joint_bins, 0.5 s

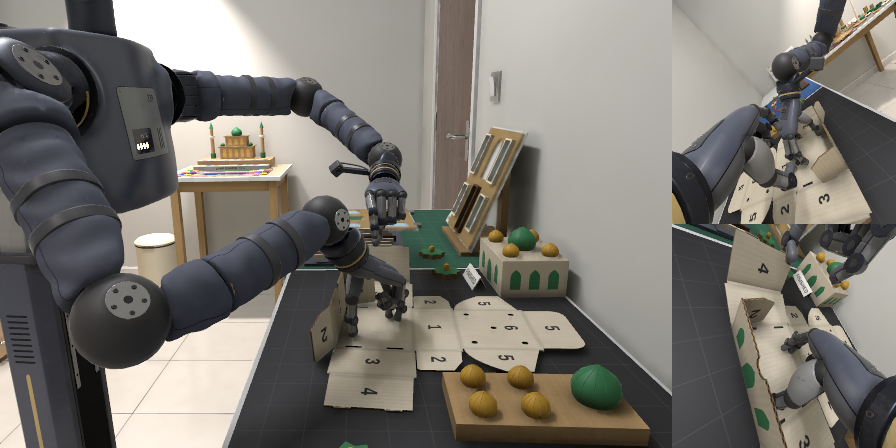R joints 38 28 -58 104 37 -64 15, 501 -29 17, 1 0 -100, 72 70 1, 76, tips 14 2 125, 23 91 125, 6 96 125, -10 40 66, -22 39 59. L joints 91 45 -116 93 -11 37 82, 501 67 131, 0 -46 -89, -1 89 -46, 37, tips 15 -12 115, 15 -84 116, 6 -44 74, -10 -40 66, -21 -39 60. Torso joints 676. Base. Camera 533 -796 378, -12 96 -24, 99 11 -2

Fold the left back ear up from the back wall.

128 128 128 128 128 128 128 163 129 129 128 128 128 128 128 124 128 128 128 128 128 128 128 124 108 125 59 123 173 126 105 128 131 129 128 128 128 128 128 128 128 128 128 128 128 128 128 128 128 128
